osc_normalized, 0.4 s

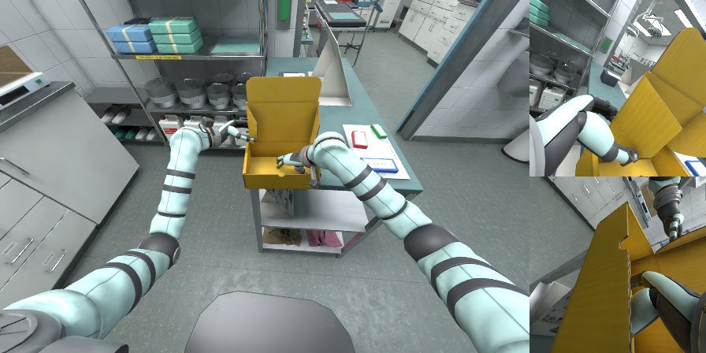R 553 -33 872, 25 -10 -96, 42 91 1, 81, tips 12 -11 103, 18 91 104, 4 91 105. L 609 105 987, 9 -96 -26, -99 -12 8, 52, tips 10 -5 104, 18 -69 105, 3 -69 105. Base. Camera 146 9 1344, 62 8 -78, 11 -99 -2

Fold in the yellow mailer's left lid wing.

[-0.001, -0.002, 0.000, 0.000, 0.000, 0.000, -0.83, 0.007, -0.007, -0.001, -0.007, -0.001, 0.001, -0.006, -0.006, 0.002, 0.016, -0.036, 0.015, 0.000, 0.000, 0.000, -0.22, 0.012, -0.019, -0.001, 0.000, 0.000, 0.000, 0.000, 0.000, 0.000, 0.000, 0.000, 0.000]
